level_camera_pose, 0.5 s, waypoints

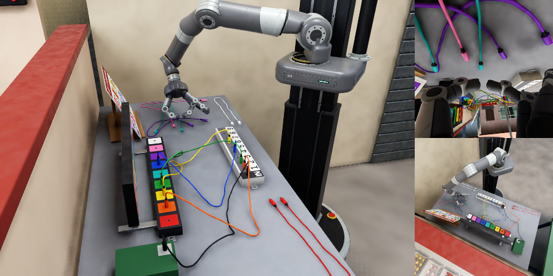R -127 675 1428, 19 78 -60, 98 -11 17, 11, tips 0 -19 157, 30 124 158, 0 15 159, -30 120 161. Base. Camera 1535, -1 48 88, 100 1 0
R468669607519578440598489517011t500500500i500500500m500500500r500500500 B500500500

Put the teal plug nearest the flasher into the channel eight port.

R468673604520578441598487517016t500498501i500501499m500504501r500505496
